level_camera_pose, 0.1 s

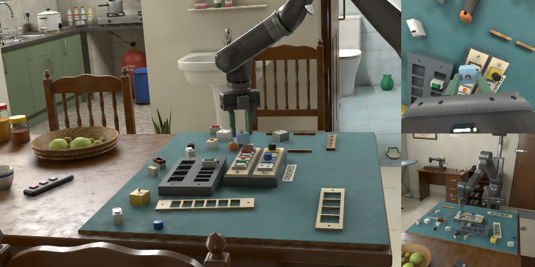R 91 457 1667, 0 100 0, 98 0 20, 39. Base. Camera 573, -2 26 96, 100 7 0
R523614667500600500598500520039 B500500500

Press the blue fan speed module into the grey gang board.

R509614661500600500600500507029
